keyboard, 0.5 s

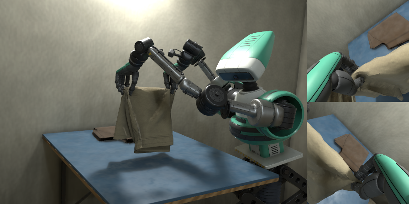R 83 181 1497, 0 100 0, -65 0 76, 1, tips 16 33 124, 22 50 125, 4 50 126, -13 47 122, -27 49 109. L -93 183 1388, -2 100 -2, 62 0 -78, 1, tips 19 -42 122, 20 -60 126, 4 -56 125, -12 -51 122, -28 -52 110. Base. Camera 1270, 1 15 99, 100 -5 0

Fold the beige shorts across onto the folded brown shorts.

R> x1 L> x1
